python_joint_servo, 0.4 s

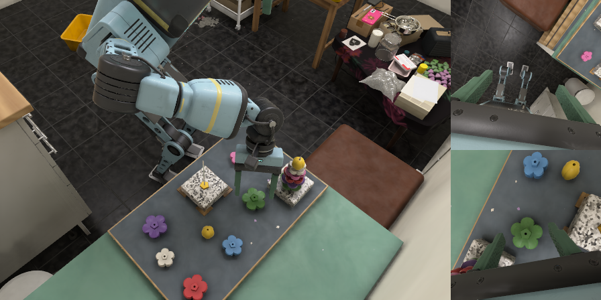R joints -12 135 34 100 91 -75 -66, 563 -426 66, 16 -42 -89, -94 -33 -1, 75. L joints 160 0 -75 67 120 -115 78, 431 -35 345, 0 0 -100, 0 -100 0, 110. Torso joints 293. Base. Camera 648 -824 835, -22 52 -83, 90 42 2
right.servo_j([-0.204, 2.355, 0.592, 1.745, 1.584, -1.307, -1.158])
right.gripper.move(0.075)
left.servo_j([2.793, 0.007, -1.312, 1.162, 2.094, -2.012, 1.359])
left.gripper.move(0.110)
torso.move(0.293)
base.move(0.000, 0.000, 0.000)

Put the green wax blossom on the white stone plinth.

right.servo_j([-0.257, 2.359, 0.577, 1.746, 1.548, -1.260, -1.121])
